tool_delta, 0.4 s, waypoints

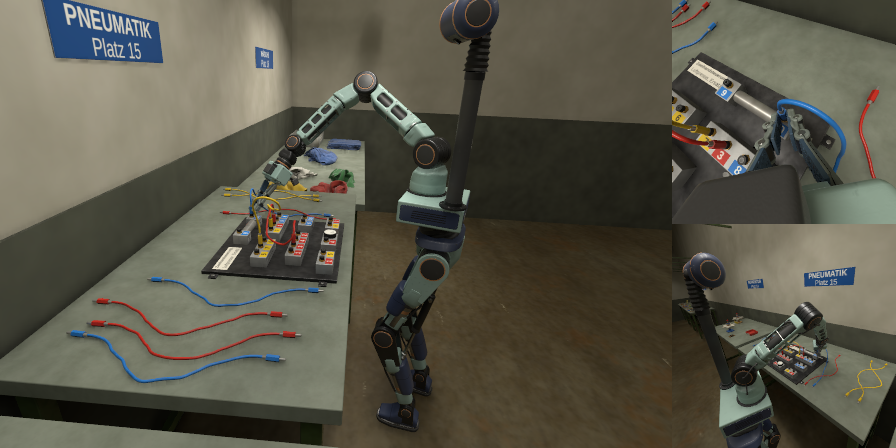R -285 482 1317, -50 76 -41, -66 -2 76, 12. Base. Camera 1445, 2 38 93, 100 -4 0

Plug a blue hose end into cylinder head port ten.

R502499496500501500516 B500500500
